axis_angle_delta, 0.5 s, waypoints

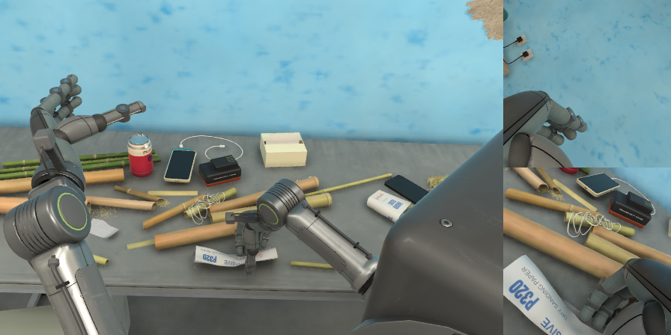R 616 -257 822, -5 18 -98, 83 -54 -14, 49, tips 18 22 148, 25 89 149, 5 89 148, -15 90 145, -33 92 130. L 702 3 1291, 24 -96 15, -97 -24 0, 114, tips 18 13 147, 25 -124 148, 5 -124 149, -15 -125 145, -33 -123 122. Camera 75 338 1641, 55 -61 -57, -71 -70 5

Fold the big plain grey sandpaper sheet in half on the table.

right position: 0.2 -0.4 -0.6; rotation: 0.56 0.83 -0.07 4.9; gripper: 3.7; thumb: 0.0 0.7 -0.1; index: 0.0 -0.5 0.0; middle: 0.0 -0.3 0.0; ring: 0.0 -0.7 0.0; little: 0.1 -0.7 0.0
left position: 0.1 0.0 0.0
